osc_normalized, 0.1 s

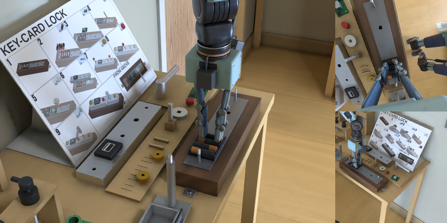R 377 -199 78, 0 0 -100, -98 20 0, 22. Base. Camera 282 592 668, 19 -80 -56, -98 -21 -3

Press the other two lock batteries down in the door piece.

[0.000, 0.000, 0.000, 0.000, 0.000, 0.000, 0.69, 0.000, 0.000, 0.000]
